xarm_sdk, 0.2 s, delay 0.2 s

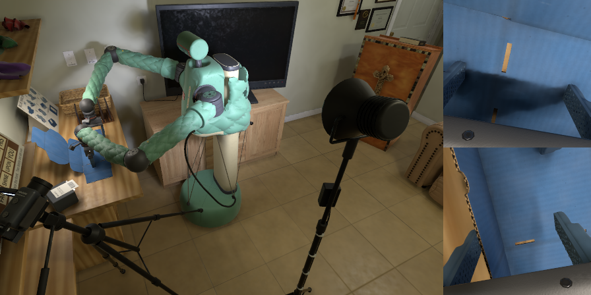R 738 -112 200, -1 22 -98, 100 3 0, 80. L 791 36 135, 0 0 -100, 3 -100 0, 110. Base. Camera 621 1563 1247, -33 -72 -61, -91 41 1
right.set_servo_cartesian([738.2, -112.0, 200.1, -179.9, -12.5, 91.4])
right.set_gripper_position(616)
left.set_servo_cartesian([791.5, 35.7, 134.7, 179.9, -0.2, 1.6])
left.set_gripper_position(848)
base.move(0.0, 0.0, 0.0)

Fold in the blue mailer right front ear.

right.set_servo_cartesian([783.3, -111.3, 176.8, -179.8, -12.0, 91.4])
right.set_gripper_position(615)
left.set_servo_cartesian([790.6, 37.1, 121.3, 179.9, -0.1, 1.6])
left.set_gripper_position(850)
